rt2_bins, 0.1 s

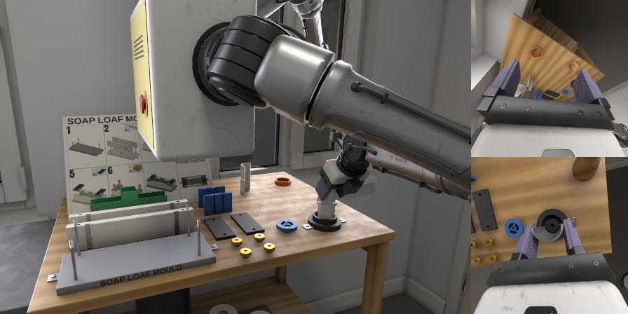R 357 -28 101, 1 61 -79, 100 -3 0, 46. L 533 320 277, 0 0 -100, 36 -93 0, 94. Base. Camera -162 -673 387, 36 90 -24, 93 -37 0

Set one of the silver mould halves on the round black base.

0 128 128 128 128 128 128 93 128 128 128 128 128 128 0 128 128 128
